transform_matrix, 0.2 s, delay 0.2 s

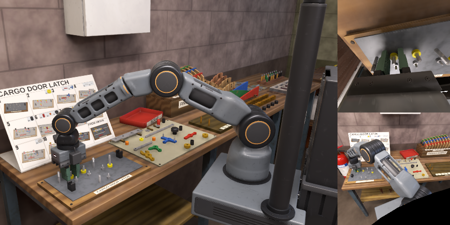R 582 265 23, 0 0 -100, -26 -97 0, 22. Base. Camera -83 941 562, 40 -86 -33, -90 -43 3
matrix: 0.967 -0.256 0.004 0.582 -0.256 -0.967 0.001 0.265 0.003 -0.002 -1.000 0.023; gripper: 0.022
base: 0.000 0.000 0.000

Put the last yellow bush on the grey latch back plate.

matrix: 0.967 -0.256 0.004 0.583 -0.256 -0.967 0.001 0.264 0.003 -0.002 -1.000 0.046
